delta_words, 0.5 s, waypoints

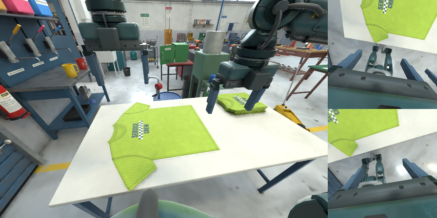R 190 184 256, 0 100 0, 99 0 11, 110. L -109 113 285, 0 100 0, 99 0 11, 110. Base. Head -6 37. Camera 1408, 0 60 80, 100 0 0

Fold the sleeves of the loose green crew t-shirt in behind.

R near 1 L near 1 B544449518
